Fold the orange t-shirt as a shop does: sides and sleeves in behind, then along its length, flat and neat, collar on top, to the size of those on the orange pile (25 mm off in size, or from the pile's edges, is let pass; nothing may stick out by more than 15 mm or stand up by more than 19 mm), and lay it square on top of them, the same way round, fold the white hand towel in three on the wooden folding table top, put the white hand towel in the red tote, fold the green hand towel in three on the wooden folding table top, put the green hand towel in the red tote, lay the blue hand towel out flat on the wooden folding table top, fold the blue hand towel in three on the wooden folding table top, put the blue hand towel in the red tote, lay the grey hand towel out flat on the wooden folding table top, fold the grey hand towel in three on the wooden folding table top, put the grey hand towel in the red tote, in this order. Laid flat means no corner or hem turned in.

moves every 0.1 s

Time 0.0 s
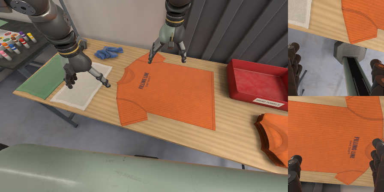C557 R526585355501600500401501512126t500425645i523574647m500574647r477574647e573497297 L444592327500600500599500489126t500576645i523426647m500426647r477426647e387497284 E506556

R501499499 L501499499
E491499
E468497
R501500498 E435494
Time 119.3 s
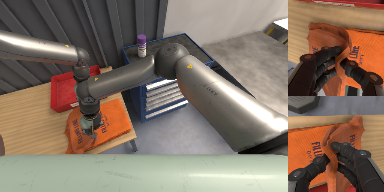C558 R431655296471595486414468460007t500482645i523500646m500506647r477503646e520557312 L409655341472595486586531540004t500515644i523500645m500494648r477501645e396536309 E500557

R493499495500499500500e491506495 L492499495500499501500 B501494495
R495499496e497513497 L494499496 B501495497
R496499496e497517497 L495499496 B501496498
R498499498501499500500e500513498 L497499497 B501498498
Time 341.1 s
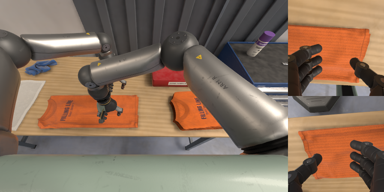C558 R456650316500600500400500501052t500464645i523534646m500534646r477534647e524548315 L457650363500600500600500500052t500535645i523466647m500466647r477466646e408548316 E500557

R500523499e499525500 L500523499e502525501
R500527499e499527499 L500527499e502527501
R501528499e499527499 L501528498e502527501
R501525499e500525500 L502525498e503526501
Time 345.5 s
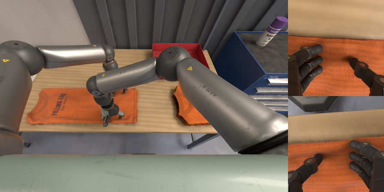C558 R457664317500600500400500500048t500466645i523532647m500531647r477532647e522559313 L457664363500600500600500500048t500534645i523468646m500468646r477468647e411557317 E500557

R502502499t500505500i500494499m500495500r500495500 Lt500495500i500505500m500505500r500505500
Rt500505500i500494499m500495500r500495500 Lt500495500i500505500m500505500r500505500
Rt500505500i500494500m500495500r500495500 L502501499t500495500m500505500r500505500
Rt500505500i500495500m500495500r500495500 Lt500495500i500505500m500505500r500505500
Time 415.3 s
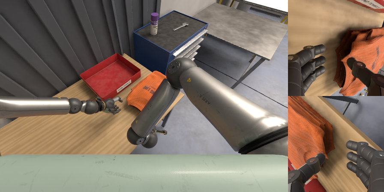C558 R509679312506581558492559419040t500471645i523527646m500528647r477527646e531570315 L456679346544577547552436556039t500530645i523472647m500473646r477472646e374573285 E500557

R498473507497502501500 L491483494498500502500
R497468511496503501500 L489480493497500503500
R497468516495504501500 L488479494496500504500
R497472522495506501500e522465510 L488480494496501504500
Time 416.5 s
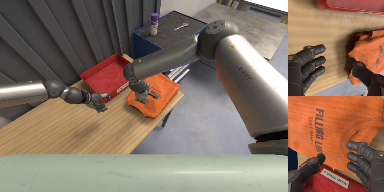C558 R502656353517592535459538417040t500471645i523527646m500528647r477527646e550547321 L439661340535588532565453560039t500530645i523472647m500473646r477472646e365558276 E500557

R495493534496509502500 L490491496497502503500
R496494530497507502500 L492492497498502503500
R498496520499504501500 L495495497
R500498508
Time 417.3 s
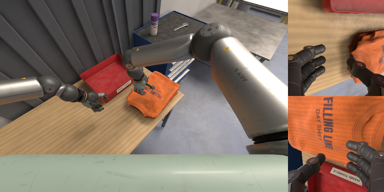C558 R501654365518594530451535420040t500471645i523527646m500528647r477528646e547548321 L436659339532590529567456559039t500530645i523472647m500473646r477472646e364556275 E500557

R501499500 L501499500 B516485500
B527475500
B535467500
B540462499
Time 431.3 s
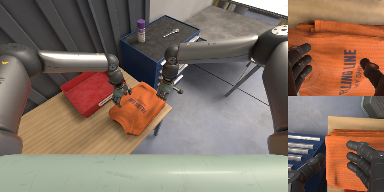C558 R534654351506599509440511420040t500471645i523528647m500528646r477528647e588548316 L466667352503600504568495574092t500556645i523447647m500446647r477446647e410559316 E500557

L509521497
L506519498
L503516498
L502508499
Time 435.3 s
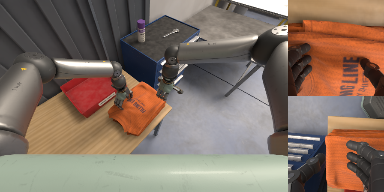C558 R534654351506599509440511420040t500471645i523528647m500528646r477528647e588548317 L467680354503600503567496574092t500556645i523445647m500446647r477446647e414566316 E500557

L497501502
L497500501
L497500501
hold
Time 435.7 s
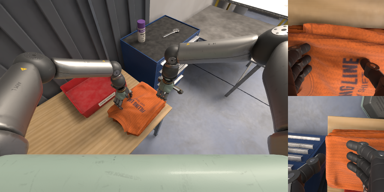C558 R534654351506599509440511420040t500471645i523528647m500528646r477528647e588548317 L466680355503600503567496574093t500556645i523445647m500445647r477445647e414566316 E500557

Li500501500
L499500500r500501500
Lm500500501
hold
hold
Lm500501500
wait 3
Lm500500499
Li500501499
hold
Lr500501500
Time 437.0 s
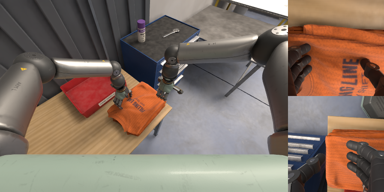C558 R534654351506599509440511420040t500471645i523528647m500528646r477528647e588548317 L466680355503600503567496574092t500556645i523446646m500446646r477446647e414566316 E500557

Lm500501500
hold
Li500500501
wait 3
Lm500501501
hold
hold
L500495499
L500488499
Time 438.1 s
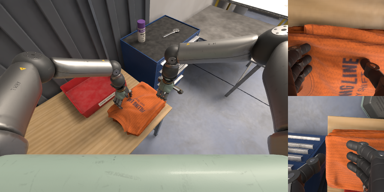C558 R534654351506599509440511420040t500471645i523528647m500528646r477528647e588548317 L466679355503600503567496574092t500556645i523446647m500446647r477446646e414566316 E500557

L505484504501501499500
L514483510502501498500m500499500
L521484515503500498500r500499500
L524487518503500498500
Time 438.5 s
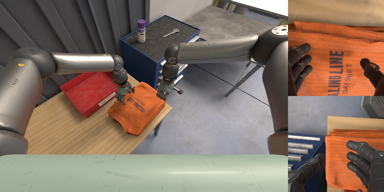C558 R534654351506599509440511420040t500471645i523528647m500528646r477528647e588548317 L472672360505600506568492573092t500556645i523446647m500446647r477446647e416563318 E500557

L525493520503500497500
L525499520503500497500
L524504520503500498500
L522507519503500498500
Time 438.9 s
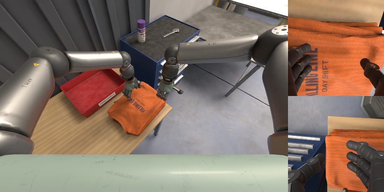C558 R534654351506599509440511420040t500471645i523528647m500528646r477528647e588548316 L483672369509599510567487573093t500556645i523446647m500446647r477446647e426564320 E500557

L515511512503500498500
L506514504
L500510500
R499499499
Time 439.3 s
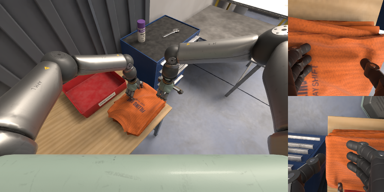C558 R534654351506599509440511420040t500471645i523528647m500528646r477528647e588548316 L486677372510599512567485572093t500556645i523446647m500446647r477445647e431568320 E500557

L499500498
hold
Lr500501500
hold
hold
L499500499
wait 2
L500500499
hold
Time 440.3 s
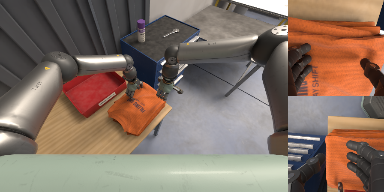C558 R534654351506599509440511420040t500471645i523528647m500528646r477528647e588548316 L486677372510599512567485572092t500556645i523446647m500446647r477446646e431568320 E500557

hold
L499500498r500500501
hold
L500501499i500499500
Lr500499500
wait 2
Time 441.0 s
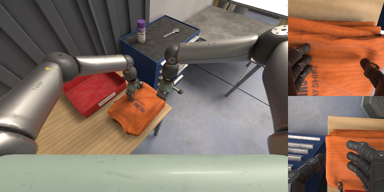C558 R534654351506599509440511420040t500471645i523528647m500528646r477528647e588548317 L486678372510599511567485573092t500556645i523446647m500446646r477446647e431569320 E500557

Lm500500499r500500499
hold
hold
Lr500499500
hold
L499500499
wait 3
L499500499m500500501
L498500500i500499499
L497500501
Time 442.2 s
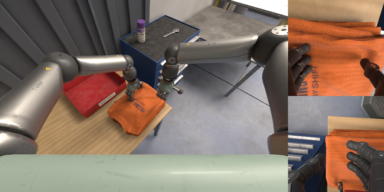C558 R534654351506599509440511420040t500471645i523528647m500528646r477528647e588548317 L485678372510599511567485573093t500556645i523446646m500446647r477446646e431569320 E500557

L496500501
L497500501i500499500
L497500501
L497500501
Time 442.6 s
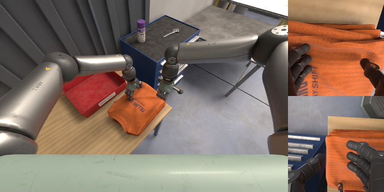C558 R534654351506599509440511420040t500471645i523528647m500528646r477528647e588548317 L485678373510599511567485573093t500556645i523445646m500446647r477445646e431569320 E500557

L497500502r500500501
L497500502i500500501
L497500501
L497500501r500501500
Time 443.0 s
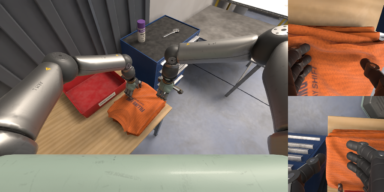C558 R534654351506599509440511420040t500471645i523528647m500528646r477528647e588548317 L483678374510599511567485573092t500556645i523445647m500446647r477445647e431569320 E500557

L497500501
L497500501
L497500501
hold
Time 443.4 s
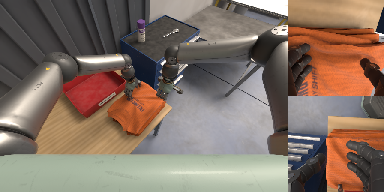C558 R534654351506599509440511420040t500471645i523528647m500528646r477528647e588548317 L483678375510599511567485573092t500556645i523445647m500446647r477446647e431569320 E500557

Li500501500
hold
hold
Lm500500499
hold
hold
hold
Lr500500499
hold
hold
Lm500500501
hold
hold
hold
Lr500500501
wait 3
Li500501499
hold
hold
L499493499
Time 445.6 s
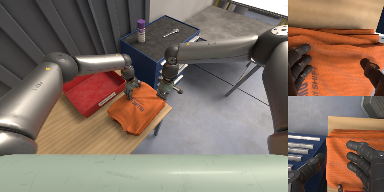C558 R534654351506599509440511420040t500471645i523528647m500528646r477528647e588548317 L482678375510599511567485573092t500556645i523446646m500446647r477446647e431569320 E500557

L501486500i500500501
L507483505501501499500
L514484509502501498500
L521488513503500497500
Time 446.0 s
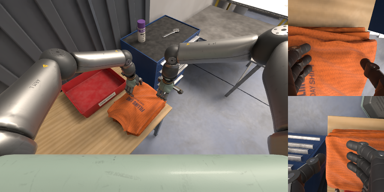C558 R534654351506599509440511420040t500471645i523528647m500528646r477528647e588548316 L486672377511599513567483572092t500556645i523446647m500446647r477446647e432566320 E500557

L524494515502500497500
L523502515
L519509514
L511513508
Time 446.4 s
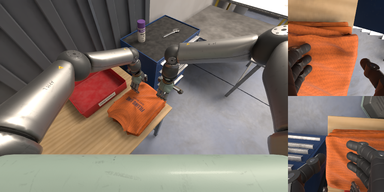C558 R534654351506599509440511420040t500471645i523528647m500528646r477528647e588548316 L495673384514598514567480572092t500556645i523446647m500446647r477446647e445568320 E500557

L503512501501500500500
L498507498
L498502497
hold
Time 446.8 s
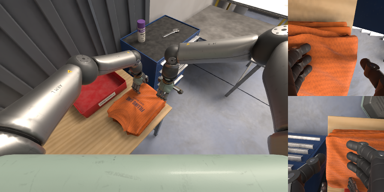C558 R534654351506599509440511420040t500471645i523528647m500528646r477528647e588548316 L496677385514598515567480572092t500556645i523446647m500446647r477446647e448571319 E500557

hold
hold
hold
hold
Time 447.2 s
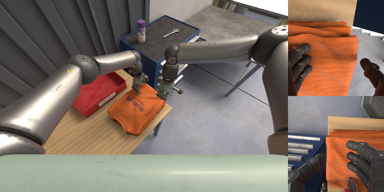C558 R534654351506599509440511420040t500471645i523528647m500528646r477528647e588548316 L496677385514598515567480572092t500556645i523446647m500446647r477446647e448571319 E500557

L499499497
hold
Li500499500
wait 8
L499500498
hold
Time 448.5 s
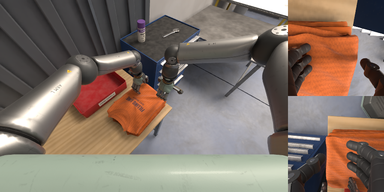C558 R534654351506599509440511420040t500471645i523528647m500528646r477528647e588548316 L496677385514598515567480572092t500556645i523446647m500446647r477446647e448571319 E500557

L499500498
L499500498
hold
Li500499499
L499500498
Lr500499499
hold
L499500498m500499499
hold
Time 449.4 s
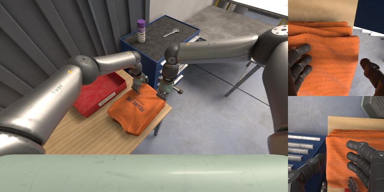C558 R534654351506599509440511420040t500471645i523528647m500528646r477528647e588548316 L496677385514598515567480572092t500556645i523446646m500446647r477446646e448572319 E500557

Lr500499500
Li500498501
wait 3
L499500498r500499501
L499500499m500499501
L498500499
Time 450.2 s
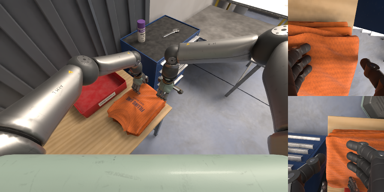C558 R534654351506599509440511420040t500471645i523528647m500528646r477528647e588548316 L496677385514598515567480571093t500556645i523446647m500445647r477446647e448572319 E500557

L497500500
L496500501
L496500501
L495500501
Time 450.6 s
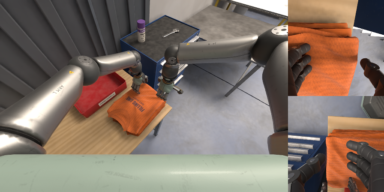C558 R534654351506599509440511420040t500471645i523528647m500528646r477528647e588548317 L495677386514598514567480572093t500556645i523445647m500445647r477445647e449572319 E500557

L495500501
L495500502i500499499
L495500502i500500499r500500499
L495500501m500500499
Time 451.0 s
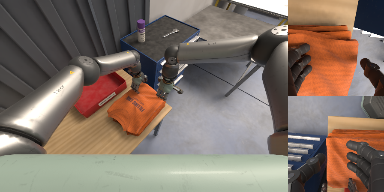C558 R534654351506599509440511420040t500471645i523528647m500528646r477528647e588548317 L494677387514598514567480572093t500556645i523445646m500445647r477446647e449572319 E500557

L495500501
L495500502
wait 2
L498499499m500501501
Li500500501r500500501
hold
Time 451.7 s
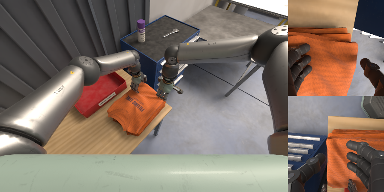C558 R534654351506599509440511420040t500471645i523528647m500528646r477528647e588548317 L493677388514598514567480572093t500556645i523445646m500446646r477446646e449572319 E500557

hold
L495490497i500501500
L492480495
L486475492500500500500
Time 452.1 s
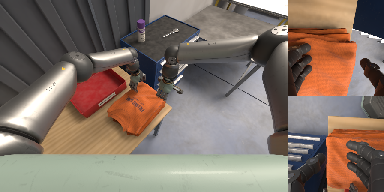C558 R534654351506599509440511420040t500471645i523528647m500528646r477528647e588548316 L491672386514598515567480572092t500556645i523446647m500446647r477446647e444569320 E500557

L481475487499500501500
L475475483498500502500
L471476480497500502500
L469477479497500502500
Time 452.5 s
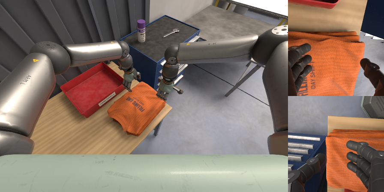C558 R534654351506599509440511420040t500471645i523528647m500528646r477528647e588548316 L482663381511599513567483572092t500556645i523446647m500446647r477446647e428560321 E500557

L468479479498500502500
L469480480498500502500
L471481481497500502500
L475484483497500502500
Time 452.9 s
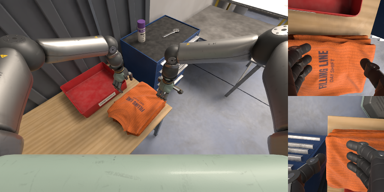C558 R534654351506599509440511420040t500471645i523528647m500528646r477528647e588548316 L467654371508599509567488573092t500556645i523446647m500446647r477446647e413554318 E500557

L479487486
L489492492499500501500
L497496497
hold
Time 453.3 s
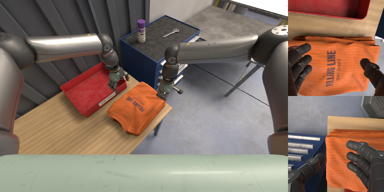C558 R534654351506599509440511420040t500471645i523528647m500528646r477528647e588548317 L463651369507599508567489573092t500556645i523446647m500446647r477446647e408551316 E500557

hold
hold
hold
L500499499
hold
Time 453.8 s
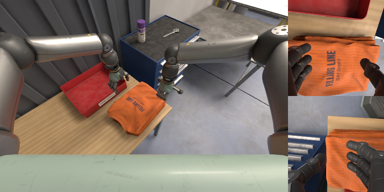C558 R534654351506599509440511420040t500471645i523528647m500528646r477528647e588548317 L463651369507599508568490573092t500556645i523446647m500446647r477446647e408551316 E500557

hold
hold
R495504503501501499500 L502506494501500499500t500497500i500503500m500502500r500502500
R490510506502502497500 L503512489t500494500i500507500m500506500r500506500
R485514508504503496500 L503516486502500498500t500490500i500510500m500509500r500509500
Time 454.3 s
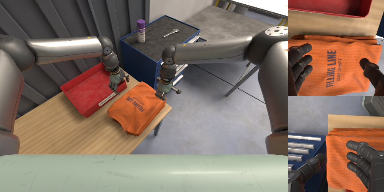C558 R533655352507599510440512421040t500471645i523528647m500528646r477528647e584549318 L463653368507599508567489573090t500555645i523448647m500447647r477447647e407553315 E500557

R483515510506505495500 L504518484503500497500t500490500i500511500m500511500r500511500
R482517511507505494500 L504520482503500497500t500492500i500511500m500511500r500511500
R482518512507504494500 L505521482503500497500t500494500i500511500m500511500r500511500
R483520511505503496500 L506522484503500497500t500494500i500511500m500511500r500511500
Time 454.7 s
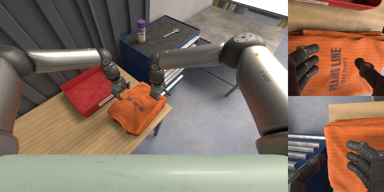C558 R525664359517597518436525427040t500471645i523528647m500528646r477528647e570555321 L466663360512598513567483572065t500544645i523462647m500461647r477461647e403559313 E500557

R485520510504502497500 L507522487t500494500i500505500m500505500r500505500
R488521508e473516499 L506522490t500492500i500504500m500505500r500505500
R490520506e479515498 L505521493t500498500i500501500m500501500r500501500
R494518504e484513498 L504520495t500496499i500504499m500504499r500504499
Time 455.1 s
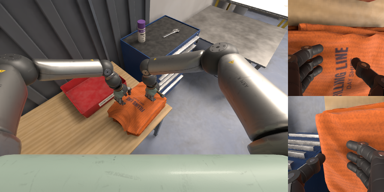C558 R520672363521596521435529430040t500471645i523528647m500528646r477528647e558563321 L468672357513598514567481572053t500538645i523468647m500468647r477467647e403565312 E500557

R497515501 L503516496t500498500i500501500m500502500r500502500
R499508499 L502509498t500495500m500501500r500502500
Lt500495499i500502500m500502500r500503500
Lt500488498i500507499m500506499r500506499
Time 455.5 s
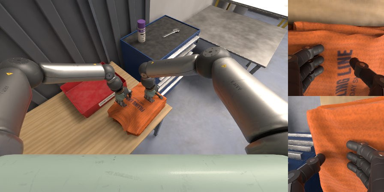C558 R518677363520596521436529429040t500471645i523528647m500528646r477528647e556565320 L469678356513598514567480572047t500534645i523470647m500470647r477470647e405568312 E500557

Lt500498500i500499500m500499500r500500499
Li500498500m500498500r500498500
hold
R501500499500501500500
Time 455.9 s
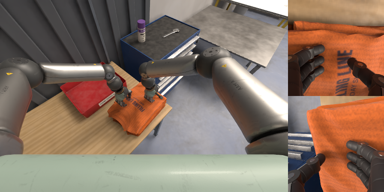C558 R518677363520596521436529429039t500471645i523528647m500528646r477528647e556565320 L469678356513598514567480572043t500531645i523471646m500470646r477470646e405568312 E500557

L500500499
R501500499 L500501498
R501500499
R501501499
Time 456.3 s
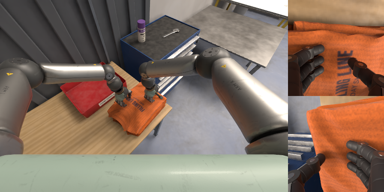C558 R518678364521596521435529430040t500471645i523528647m500528646r477528647e556565320 L469678356513598514567480572044t500532645i523470646m500470646r477470646e405568312 E500557

L501500499
R501501499
L500500499
L500500499
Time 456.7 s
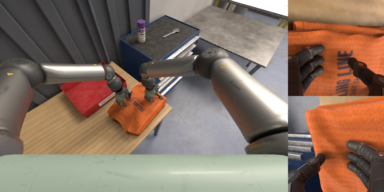C558 R518678364521596521435529430040t500471645i523528647m500528646r477528647e556566320 L469678356513598514567481572044t500532645i523470646m500470646r477470646e405568312 E500557

R500500498
L501500499
R501500499 Li500499501
hold
L500500499
Ri500501500 Li500499500r500498501
hold
Li500498500
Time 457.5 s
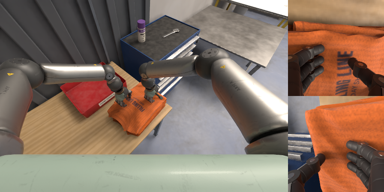C558 R518678364521596521435529430039t500471645i523528647m500528646r477528647e555566320 L469679356513598514567481572044t500532645i523470647m500470646r477470647e405568312 E500557

R502500500
R502500501m500501501 L500500500
R503500502 L500500501
R503500502 L501500502m500499500
